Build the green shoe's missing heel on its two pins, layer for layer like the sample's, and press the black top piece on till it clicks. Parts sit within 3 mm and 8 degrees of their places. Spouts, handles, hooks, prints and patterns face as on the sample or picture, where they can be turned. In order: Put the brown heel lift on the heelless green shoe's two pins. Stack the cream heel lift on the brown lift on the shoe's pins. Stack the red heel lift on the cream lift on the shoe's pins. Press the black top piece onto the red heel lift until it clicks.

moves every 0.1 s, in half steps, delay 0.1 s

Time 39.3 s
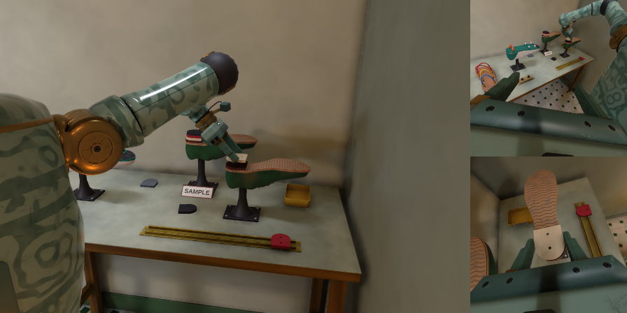C521 R503599503568573491487500401057e490527447 L321561413573533560562506422110e265579320

R501508498
R501516498
R500520500
R500516500
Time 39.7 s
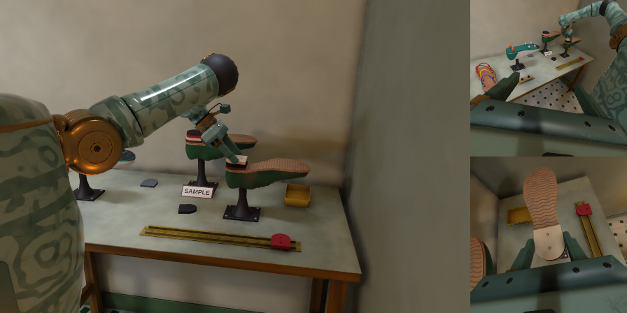C521 R503601503568573491487500401057e490528447 L321561413573533560562506422110e265579320

hold
R500502500
hold
hold
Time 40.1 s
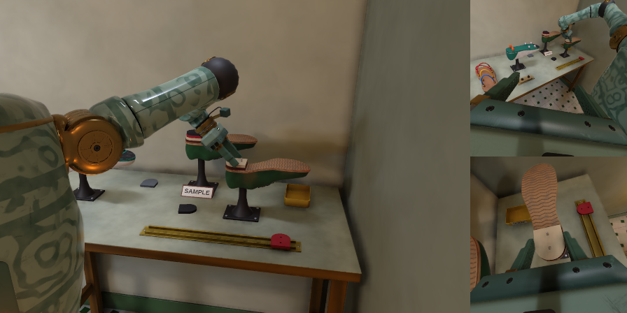C521 R503603503568573491487500401057e491529448 L321561413573533560562506422110e265579320

R500500500499500502529
hold
hold
R501500498
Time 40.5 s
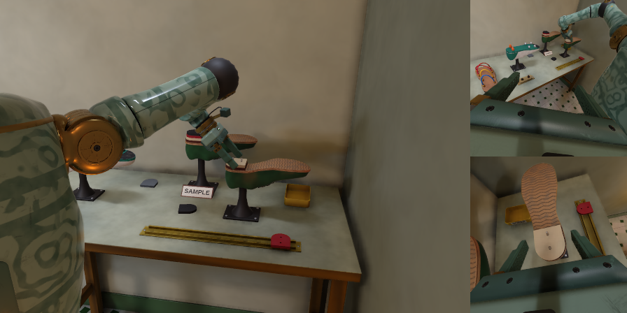C521 R503603503567573491487500401086e491529448 L321561414573533560562506422110e265579320

R499496497
R501486498
R502472496
R506456485
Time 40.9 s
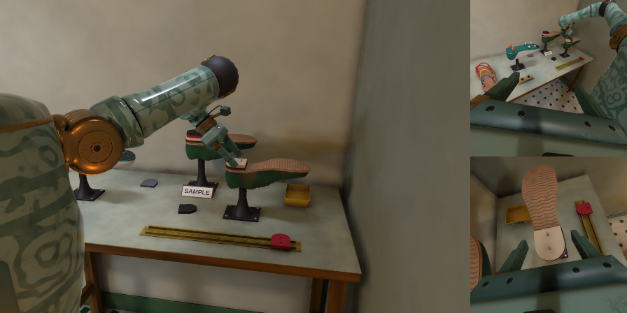C521 R503600503567573491487500401086e490527447 L321561414573533560562506422110e265579320

R510444469502502501500
R519444444501506503500
R529458420500508504500
R539484407500506504500
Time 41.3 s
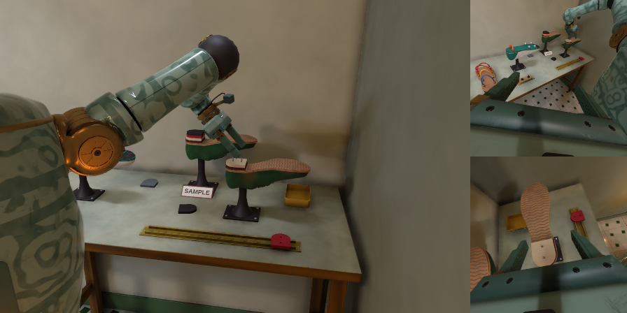C521 R507589492566575490484500401086e491514436 L321561414573533560562506422110e265579320

R543512405e524470427
R543538412499500502500e524490438
R544556424498496499500e523502453
R542568434497492496500
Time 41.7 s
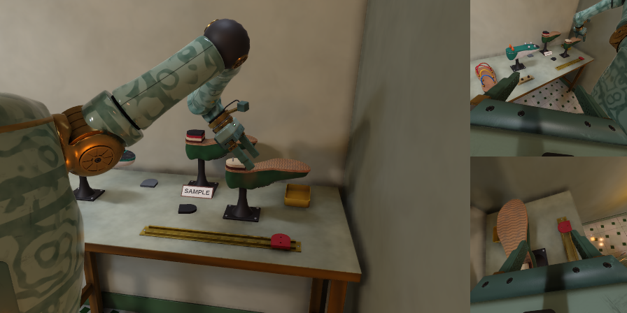C521 R515594476565575490485500401086e495510425 L321561413573533560562506422110e265579320

R542574443498492495500
R543582450499494493500
R543584458499498490500
R543586462499504490500
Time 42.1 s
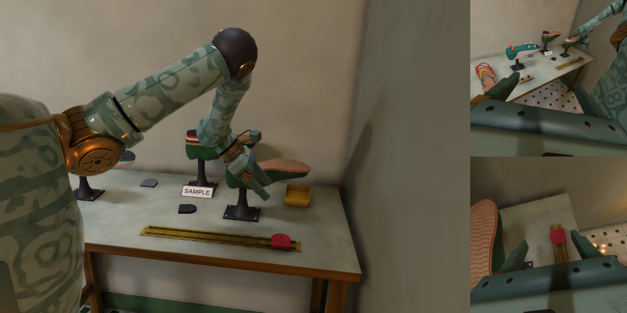C521 R524611464569572493490500401086e499514422 L321561413573533560562506422110e265579320

R542584468499508490500e511558538
R532576479499508490500e510560537
R520562488499506493500
R510544494
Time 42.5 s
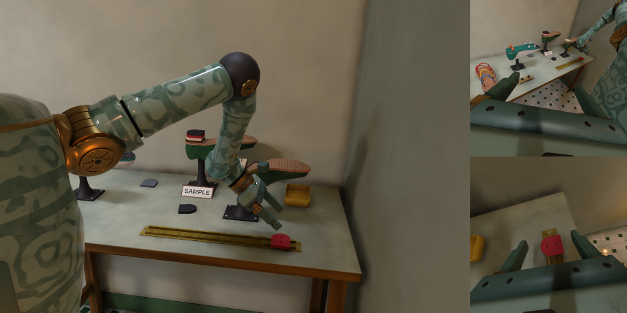C521 R532630458573567488485500401086e501528431 L321561413573533560562506422110e265579320

R504528497
R500514500
R500508500
R500502500
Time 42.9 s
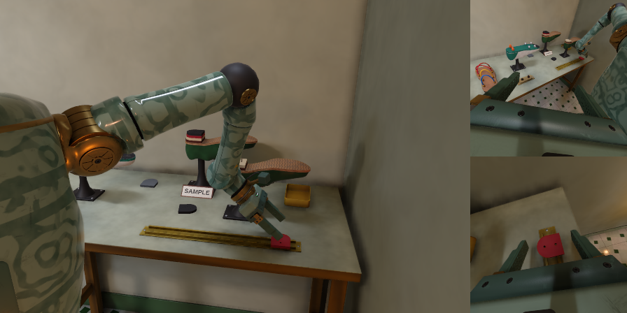C521 R533634458573567488484500401086e501531433 L321561413573533560562506422110e265579320

hold
hold
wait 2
R505512503500498500500
R512524507500496500500
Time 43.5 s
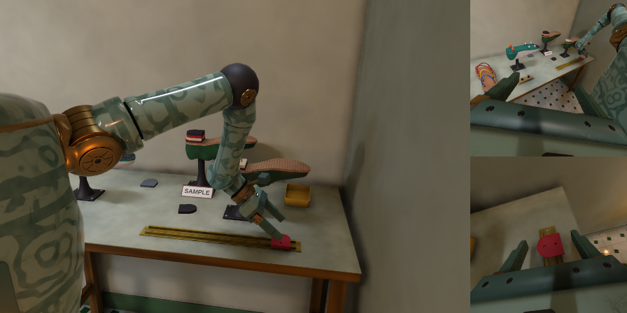C521 R533635458573567489485500401086e501532434 L321561413573533560562506422110e265579320

R511532506500496500500
R504534502
R499528502500498500500
R500520500
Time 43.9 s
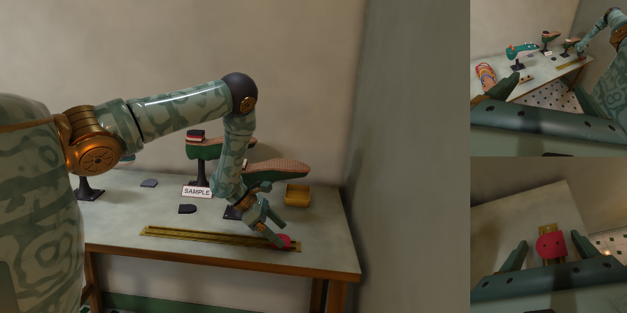C521 R534641459573567490486500401086e501536436 L321561413573533560562506422110e265579320

R500510500
R500504500
hold
hold
hold
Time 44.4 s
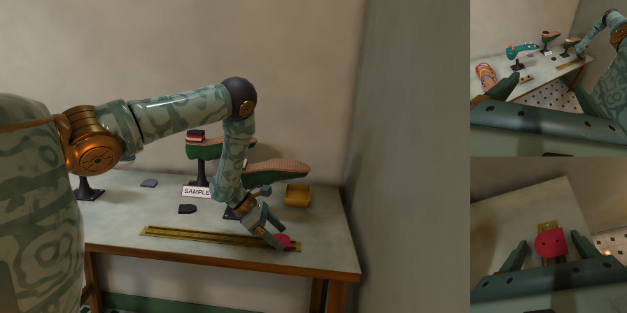C521 R534644459573567490487500401086e501538438 L321561413573533560562506422110e265579320

R501500498500500500460
R501500498500500500460
R500498500500500500460
R500498500500500500490
R500492500500500500490
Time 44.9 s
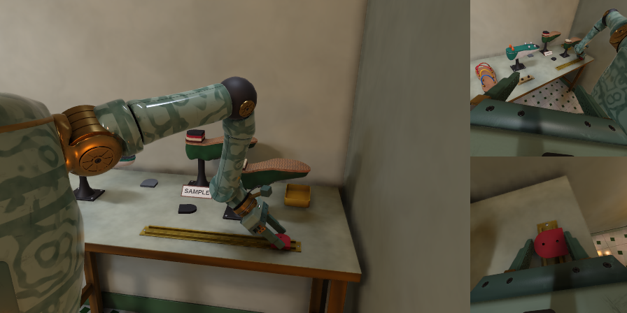C521 R534643459573567490487500401060e501538438 L321561413573533560562506422110e265579320

R498480499500498500490
R493462501500496500500
R485446503500494500500
R472430510501488503500e504448463
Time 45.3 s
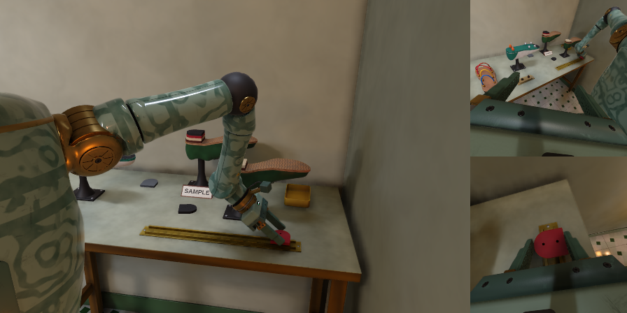C521 R533638459573567492489500401060e501532435 L321561413573533560562506422110e265579320

R460418515501482503500e501440455
R452414522499476502500e497438455
R446414528499472502500e493442458
R443416533500468504500
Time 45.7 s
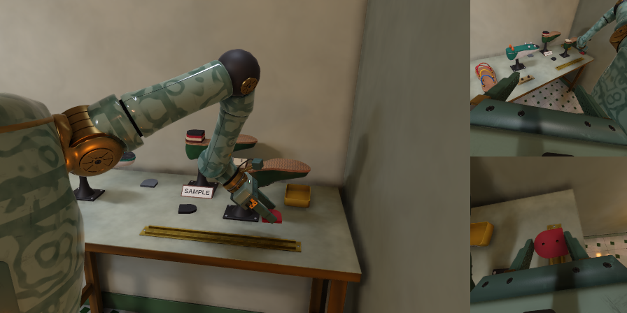C521 R524620463573568503504500400060e501519425 L321561413573533560562506422110e265579320

R444420536500466504500
R446424541500466504500
R449430548497464505500e493468458
R456436551497464505500e497478460
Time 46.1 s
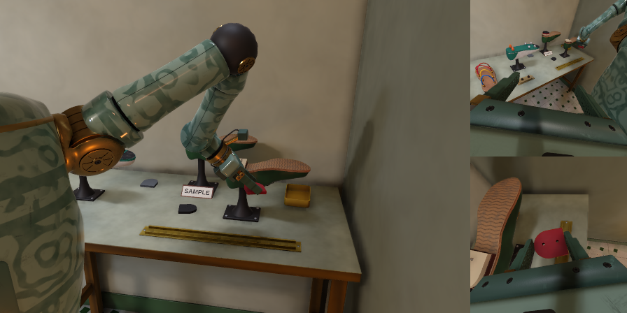C521 R513605470569570518525500403060e499511418 L321561413573533560562506422110e265579320

R464442553499464506500e498486465
R470450555499464506500e503492470
R477458556500462504500
R483464552499464502500
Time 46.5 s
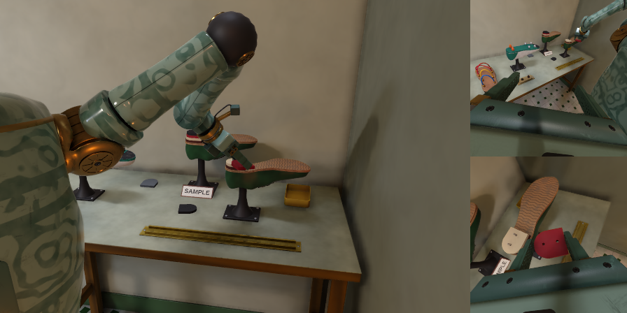C521 R505592482559574534550500414060e498507411 L321561413573533560562506422110e265579320

R487470550499464502500
R490478547501462503500
R493484542502462501500
R497490535503464499500
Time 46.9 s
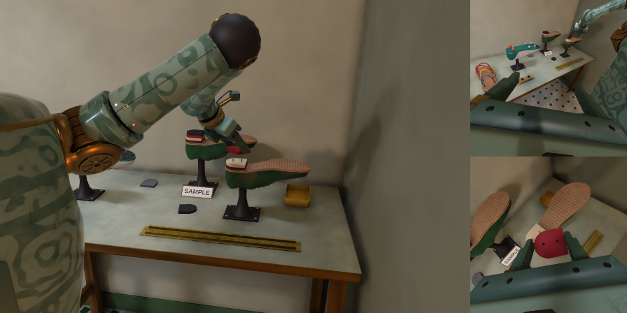C521 R501586493546575548572500431060e500509407 L321561413573533560562506422110e265579320

R499496531504464497500
R502500526504464497500e518528480
R502504522506464497500e516528479
R504510518506464497500e513526480
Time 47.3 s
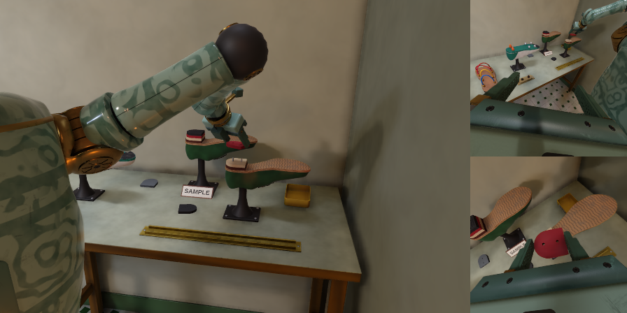C521 R501585500532573560588500453060e503513403 L321561413573533560562506422110e265579320

R505516516506464497500e512524482
R505522512508468498500
R505528507507474499500
R504532505504482500500
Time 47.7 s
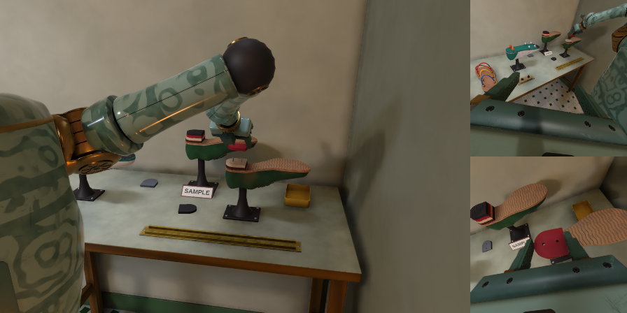C521 R501588503517569571597500477060e506519400 L321561413573533560562506422110e265579320

R503528504503490499500
R502520501
R501510498500498500500
hold
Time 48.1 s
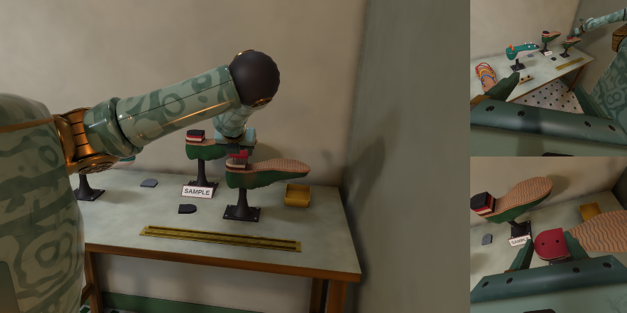C521 R502594504510567574599500486060e508523400 L321561414573533560562506422110e265579320

hold
R500500500
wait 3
R497500501
R494500503500498500500
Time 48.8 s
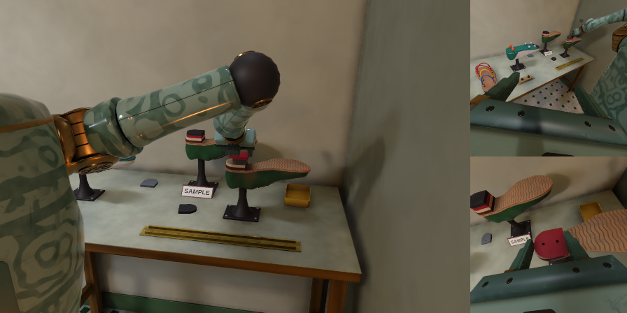C521 R502595504510567573599500487060e508523400 L321561413573533560562506422110e265579320

R491500504
R494502503
R496502503
R499502502
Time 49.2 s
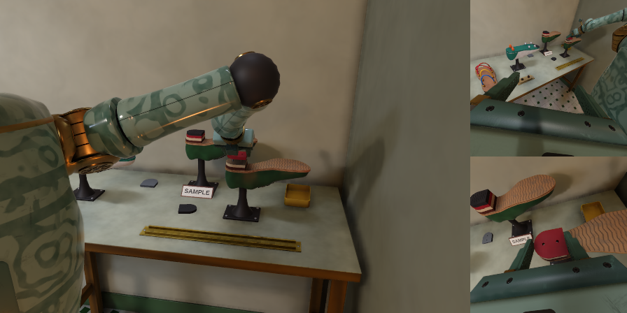C521 R500595505509567574599500488060e508524401 L321561413573533560562506422110e265579320

R500504500
R501508498
R501510498
R500510500
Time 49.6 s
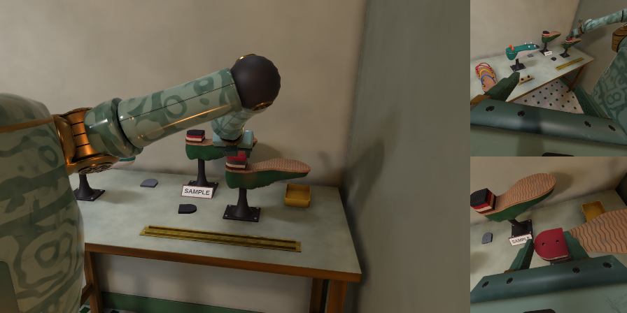C521 R500596505509567574599500488060e509525401 L321561413573533560562506422110e265579320

R500512500
R500512500
R501510498
hold
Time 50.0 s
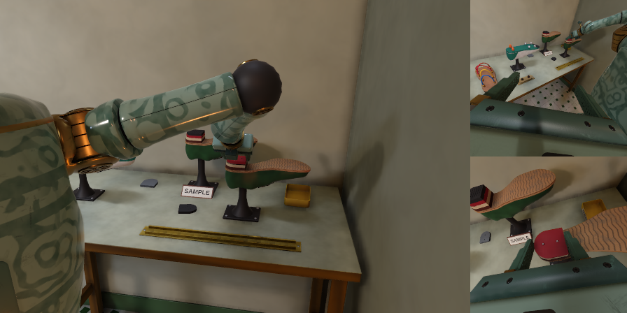C521 R500599505509567574599500488060e509528402 L321561413573533560562506422110e265579320

R499504497
hold
hold
R500504500497500501517
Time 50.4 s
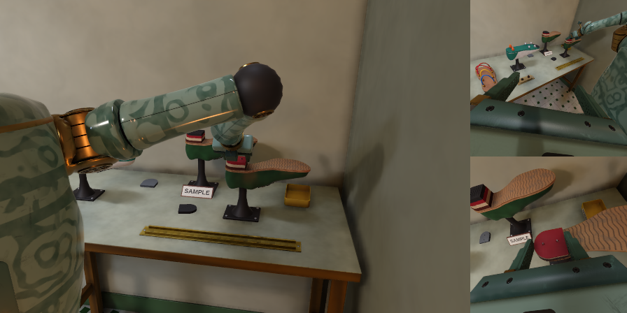C521 R500599505509567574599500488060e510528401 L321561413573533560562506422110e265579320

hold
hold
hold
R501490498e501500494
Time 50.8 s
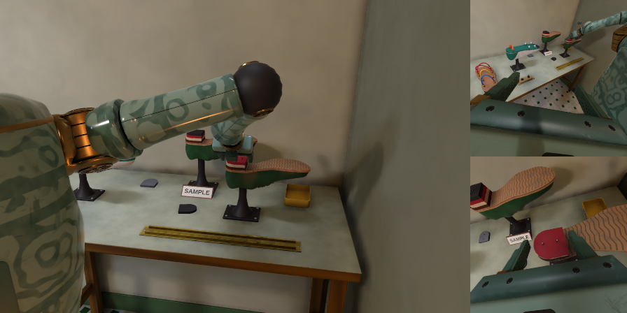C521 R500600505509567573599500488077e509528402 L321561413573533560562506422110e265579320

R500478500e498488492
R493462501500504500500
R483446502500510500500
R469446506500518500500
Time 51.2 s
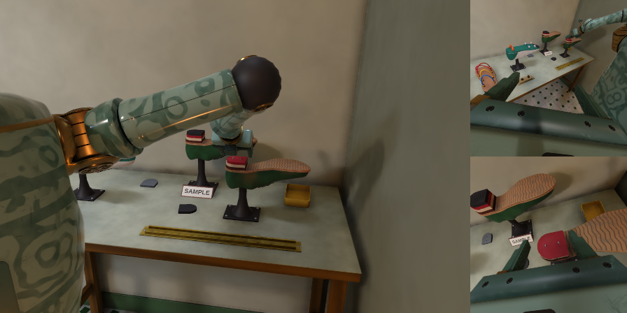C521 R499594506511567573599500485077e509525401 L321561413573533560562506422110e265579320

R458456511500528500500
R450474512498534499500e497504548
R449490511498536499500e494508565
R450504509497536501500e490512577
